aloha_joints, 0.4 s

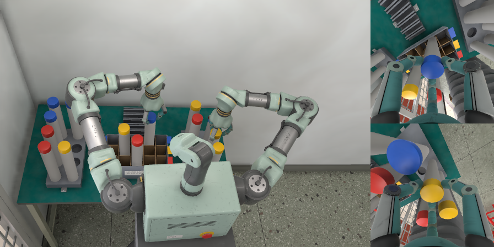R joints 103 47 -98 126 -115 103 21, 399 -197 1036, 0 1 -100, -91 -41 0, 43, tips 0 -30 146, 25 14 146, -26 15 146. L joints 107 23 -105 100 -105 96 -48, 486 79 1047, 0 0 -100, -5 -100 0, 41, tips 0 29 146, 24 -14 146, -25 -14 146. Torso joints 411. Base. Camera -426 190 2264, 57 -17 -80, -12 -99 12
[1.862, 0.406, -1.827, 1.747, -1.836, 1.668, -0.835, 0.29, 0.000, 0.029, 0.146, 0.024, -0.014, 0.146, -0.025, -0.014, 0.146, 1.792, 0.818, -1.715, 2.193, -2.004, 1.800, 0.375, 0.30, 0.000, -0.030, 0.146, 0.025, 0.014, 0.146, -0.026, 0.015, 0.146, 0.411, 0.000, 0.000, 0.000]

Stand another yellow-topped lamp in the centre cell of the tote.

[1.843, 0.405, -1.832, 1.751, -1.850, 1.653, -0.821, 0.18, 0.000, 0.008, 0.137, -0.001, 0.001, 0.132, 0.000, 0.004, 0.132, 1.791, 0.818, -1.715, 2.193, -2.004, 1.799, 0.375, 0.18, 0.000, -0.009, 0.137, -0.002, -0.001, 0.132, 0.000, 0.000, 0.132, 0.411, 0.000, 0.000, 0.000]
